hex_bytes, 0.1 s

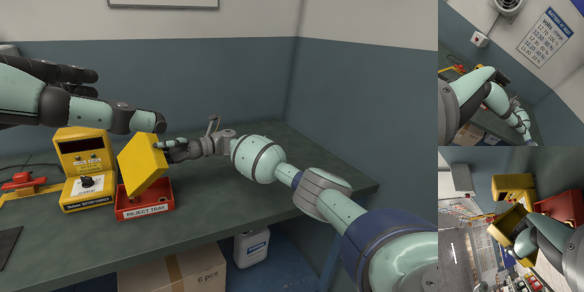R -169 302 536, -60 -42 -68, -75 59 29, 0, tips 16 36 124, 22 50 125, 4 47 123, -12 44 121. L -89 59 186, 66 27 70, 71 6 -70, 96, tips 15 12 123, 21 -106 124, 4 -106 125, -13 -107 122. Camera 516, 0 48 88, 100 -1 0

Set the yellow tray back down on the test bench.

8277E57B773F7787F2FFF800800800800800800800800800800800800800800800800800800000800800800800800800800800800800800800
